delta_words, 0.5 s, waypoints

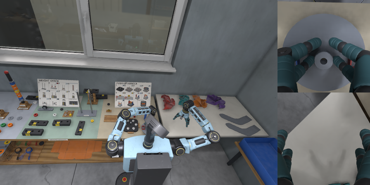R 508 1029 873, 0 100 -1, -81 1 59, 112, tips 19 -66 131, 19 66 131, -19 66 131, -19 -66 131. L 235 1193 891, 2 97 -24, -100 0 -8, 10, tips 19 15 129, 19 -11 128, -19 -23 131, -19 24 131. Base. Camera 1236, 7 64 77, 99 -10 0

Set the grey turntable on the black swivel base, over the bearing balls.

R right 0t500500500i500500500m500500500r500500500 L left 39 up 58 away 7 close 1t500500500i500501499m500513496r500487496 B500500500
